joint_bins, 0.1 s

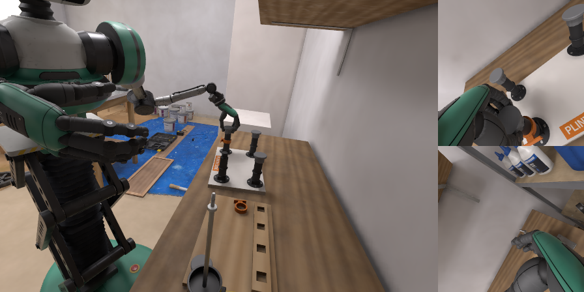R joints 17 16 -4 134 51 -71 94, 459 -52 410, 17 99 -3, 91 -17 -39, 96, tips 15 -12 123, 21 106 124, 4 106 125, -13 107 122, -28 104 102. L joints -31 26 64 112 50 -74 -7, 226 626 144, -1 0 -100, -86 -51 1, 32, tips 15 -23 124, 20 -71 125, 4 -70 125, -12 -65 122, -28 -67 109. Torso joints 317. Base. Camera 748 -215 503, -51 75 -42, 80 59 9

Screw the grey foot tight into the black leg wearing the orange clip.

128 128 128 128 128 128 128 255 128 128 128 128 128 128 128 128 128 128 128 128 128 128 128 127 138 129 111 156 120 84 47 128 128 128 128 128 128 128 128 128 128 128 128 128 128 128 128 128 128 128
